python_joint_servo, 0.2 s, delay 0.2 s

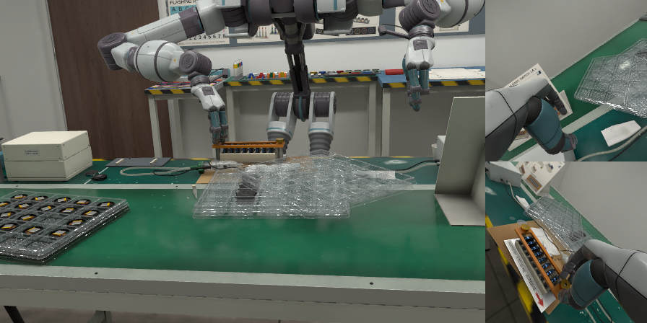R joints 84 62 -81 134 41 -56 42, 533 -117 88, 0 1 -100, 78 62 1, 20, tips 20 36 153, 34 77 155, 9 77 155. L joints 64 95 -48 127 55 -54 57, 580 480 208, 1 0 -100, -98 -17 -1, 30, tips 22 -23 153, 22 -93 155, 9 -54 92. Torso joints 440. Base. Camera 1962 519 441, -90 -35 -27, -34 94 -6
right.servo_j([1.472, 1.079, -1.421, 2.345, 0.721, -0.975, 0.735])
right.gripper.move(0.020)
right.move_thumb(0.020, 0.036, 0.153)
right.move_index(0.034, 0.077, 0.155)
right.move_middle(0.009, 0.077, 0.155)
left.servo_j([1.113, 1.665, -0.836, 2.216, 0.967, -0.941, 0.994])
left.gripper.move(0.030)
left.move_thumb(0.022, -0.023, 0.153)
left.move_index(0.022, -0.093, 0.155)
left.move_middle(0.009, -0.054, 0.092)
torso.move(0.440)
base.move(0.000, 0.000, 0.000)

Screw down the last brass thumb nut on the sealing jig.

right.servo_j([1.607, 1.092, -1.527, 2.239, 1.157, -0.778, 0.075])
right.gripper.move(0.029)
right.move_thumb(0.021, 0.033, 0.153)
right.move_index(0.034, 0.083, 0.155)
right.move_middle(0.009, 0.083, 0.155)
left.move_index(0.022, -0.092, 0.155)
left.move_middle(0.008, -0.054, 0.092)
